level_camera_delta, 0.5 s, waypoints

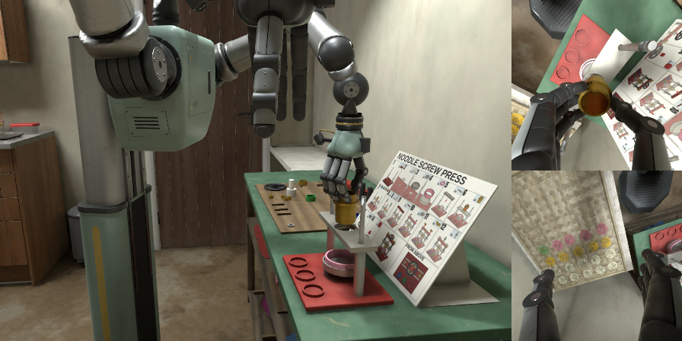R 19 29 398, 0 100 0, 15 0 99, 126, tips 0 -75 145, 23 74 147, 0 74 147, -23 74 147. L 210 247 854, 1 100 2, 79 -2 61, 42, tips 0 27 144, 23 -23 146, 0 -32 147, -23 -23 146. Base. Camera 469, 0 22 98, 100 1 0

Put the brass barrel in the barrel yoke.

R500500499 L498515496504500497485t500485496i500504499m500518496r500503499 B500500500
